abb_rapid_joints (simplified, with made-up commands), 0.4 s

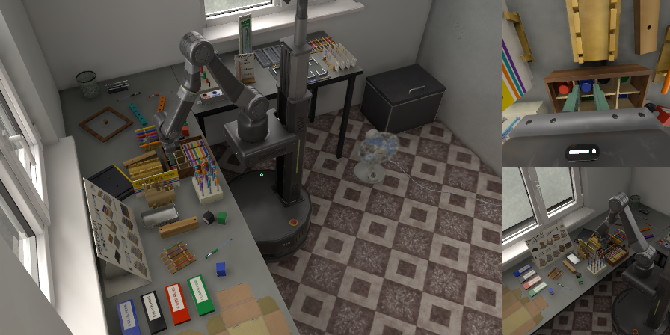R joints -8 40 105 0 35 11, 470 -10 66, 0 0 -100, -6 -100 0, 25. Torso joints 415. Base. Camera 735 1463 1514, -28 -63 -72, -90 43 -2
MoveAbsJ [-7.8,40.4,105.1,-0.1,34.6,11.5], v10, fine, tool0;
g_MoveTo 25.2;
Set_torso [414.9];
Set_base [0.0,0.0,0.0];

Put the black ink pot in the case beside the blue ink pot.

MoveAbsJ [1.0,33.6,109.8,0.2,36.6,-9.1], v200, fine, tool0;
g_MoveTo 33.2;
Set_base [0.0,0.1,0.0];
